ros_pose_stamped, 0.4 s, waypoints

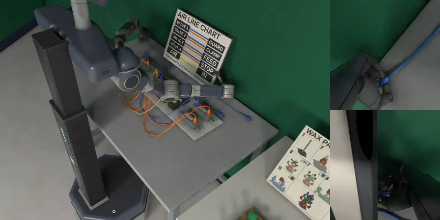R 683 -203 864, -1 65 -76, 100 3 0, 3, tips 17 34 125, 16 59 126, 7 44 73, -10 40 65, -21 39 59. L 656 517 848, -1 35 -94, -100 -5 -1, 4, tips 18 -32 107, 18 -60 108, 7 -43 74, -10 -40 67, -21 -39 60. Base. Camera -377 -1048 1980, 45 56 -70, 79 -61 1
right_pose: {position: {x: 0.6834, y: -0.2035, z: 0.8637}, orientation: {x: -0.654, y: -0.674, z: -0.242, w: 0.245}}
right_gripper: {position: 0.0027}
right_thumb: {thumb_x: 0.0166, thumb_y: 0.0336, thumb_z: 0.1248}
right_index: {index_x: 0.0157, index_y: 0.0586, index_z: 0.1256}
right_middle: {middle_x: 0.0067, middle_y: 0.0438, middle_z: 0.0734}
right_ring: {ring_x: -0.0098, ring_y: 0.0400, ring_z: 0.0654}
right_little: {little_x: -0.0214, little_y: 0.0393, little_z: 0.0594}
left_pose: {position: {x: 0.6557, y: 0.5167, z: 0.8484}, orientation: {x: -0.712, y: 0.680, z: 0.125, w: 0.125}}
left_gripper: {position: 0.0045}
left_thumb: {thumb_x: 0.0176, thumb_y: -0.0322, thumb_z: 0.1066}
left_index: {index_x: 0.0181, index_y: -0.0603, index_z: 0.1078}
left_middle: {middle_x: 0.0067, middle_y: -0.0431, middle_z: 0.0739}
left_ring: {ring_x: -0.0098, ring_y: -0.0401, ring_z: 0.0665}
left_little: {little_x: -0.0209, little_y: -0.0387, little_z: 0.0595}
base: {forward: 0.0000, left: 0.0000, turn_left: 0.000}

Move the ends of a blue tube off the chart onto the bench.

right_pose: {position: {x: 0.6828, y: -0.2025, z: 0.8610}, orientation: {x: -0.654, y: -0.674, z: -0.240, w: 0.246}}
right_gripper: {position: 0.0006}
right_thumb: {thumb_x: 0.0168, thumb_y: 0.0514, thumb_z: 0.1183}
right_index: {index_x: 0.0192, index_y: 0.0413, index_z: 0.1192}
right_middle: {middle_x: 0.0067, middle_y: 0.0439, middle_z: 0.0683}
right_ring: {ring_x: -0.0098, ring_y: 0.0400, ring_z: 0.0611}
right_little: {little_x: -0.0202, little_y: 0.0399, little_z: 0.0552}
left_pose: {position: {x: 0.6554, y: 0.5167, z: 0.8461}, orientation: {x: -0.712, y: 0.680, z: 0.126, w: 0.123}}
left_gripper: {position: 0.0000}
left_thumb: {thumb_x: 0.0190, thumb_y: -0.0448, thumb_z: 0.0998}
left_index: {index_x: 0.0206, index_y: -0.0482, index_z: 0.1007}
left_middle: {middle_x: 0.0067, middle_y: -0.0431, middle_z: 0.0709}
left_ring: {ring_x: -0.0098, ring_y: -0.0402, ring_z: 0.0627}
left_little: {little_x: -0.0209, little_y: -0.0387, little_z: 0.0565}
base: {forward: -0.0002, left: -0.0001, turn_left: 0.000}
